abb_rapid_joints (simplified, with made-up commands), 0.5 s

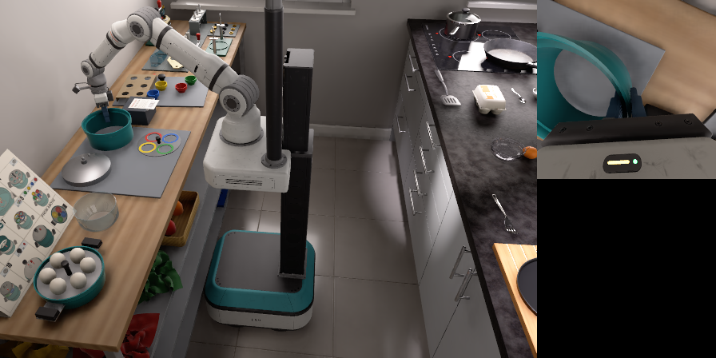R joints 18 55 77 7 54 -47, 665 -168 67, -7 13 -99, 41 -90 -14, 13. Torso joints 598. Base. Camera -191 1341 1106, 9 -75 -66, -99 -11 -1
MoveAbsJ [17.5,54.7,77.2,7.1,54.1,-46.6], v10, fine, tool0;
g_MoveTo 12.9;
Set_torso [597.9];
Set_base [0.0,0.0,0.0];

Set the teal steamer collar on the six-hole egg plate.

MoveAbsJ [10.4,42.3,85.9,8.2,57.5,-39.8], v300, fine, tool0;
g_MoveTo 0.0;
Set_base [0.2,0.0,0.0];
